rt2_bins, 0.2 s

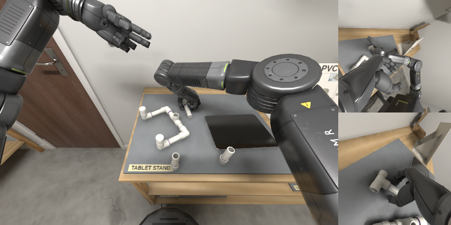R 587 -89 28, 0 -1 -100, 15 -99 0, 39, tips 15 20 124, 24 74 125, 6 75 125, -10 40 66, -21 39 60. L 484 76 356, -72 -68 -13, -63 55 55, 40, tips 15 -19 124, 24 -74 125, 6 -74 126, -10 -40 66, -21 -39 60. Base. Head 0 35. Camera 169 1 410, 71 0 -71, 0 -100 0

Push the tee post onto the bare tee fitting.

0 128 128 128 128 128 128 195 128 135 128 128 121 128 128 120 128 128 128 128 128 128 128 128 128 128 128 128 128 148 128 128 128 128 128 128 128 128 128 128 128 128 128 128 128 128 128 128 128 128
